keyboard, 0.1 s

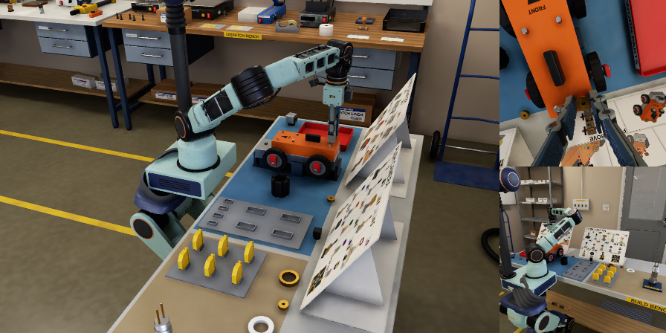R 257 708 1376, 0 100 -1, 39 0 92, 24. Base. Camera 848, -1 51 86, 100 3 0

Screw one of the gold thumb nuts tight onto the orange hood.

> e13 x24
